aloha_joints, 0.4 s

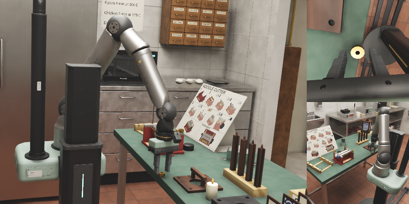R joints 130 24 -6 126 4 31 -151, -245 -286 879, 0 0 -100, -21 98 0, 40. Torso joints 510. Camera -1562 329 1407, 90 -38 -18, -38 -92 7
[2.268, 0.416, -0.097, 2.192, 0.070, 0.538, -2.627, 0.36, 0.510]

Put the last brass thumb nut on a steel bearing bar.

[2.285, 0.445, -0.082, 2.199, 0.082, 0.498, -2.650, 0.36, 0.510]
